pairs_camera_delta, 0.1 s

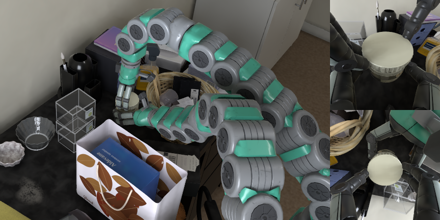R -125 -40 1507, -13 71 69, -25 65 -72, 69, tips 0 -44 145, 12 43 147, -12 42 147. L -128 0 1537, -64 -16 75, 74 -39 55, 70, tips 0 47 145, 12 -41 147, -12 -41 146. Camera 1244, 13 -72 -69

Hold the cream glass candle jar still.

R: position x=-1 y=+0 z=+1 grip=-15 thumb thumb_x=+0 thumb_y=+35 thumb_z=-9 index index_x=+0 index_y=-29 index_z=-6 middle middle_x=+0 middle_y=-29 middle_z=-6 | L: grip=-15 thumb thumb_x=+0 thumb_y=-36 thumb_z=-8 index index_x=+0 index_y=+30 index_z=-6 middle middle_x=+0 middle_y=+29 middle_z=-6
